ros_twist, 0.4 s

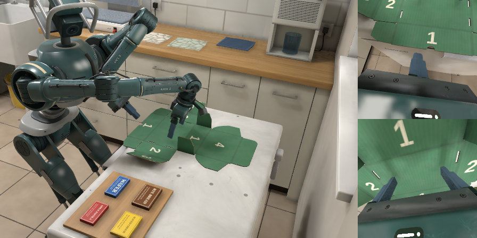R 526 9 31, -23 -1 -97, 1 -100 0, 108. L 327 40 18, 71 13 -69, 1 -98 -18, 0. Base. Camera 959 -1081 748, -32 81 -50, 92 39 5

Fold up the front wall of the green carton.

right_twist: {linear: {x: 0.000, y: 0.008, z: -0.046}, angular: {x: 0.00, y: 0.00, z: 0.00}}
right_gripper: {position: 0.108}
left_twist: {linear: {x: 0.033, y: 0.016, z: -0.078}, angular: {x: 0.00, y: 0.00, z: 0.00}}
left_gripper: {position: 0.000}
cmd_vel: {linear: {x: 0.000, y: 0.000}, angular: {z: 0.000}}
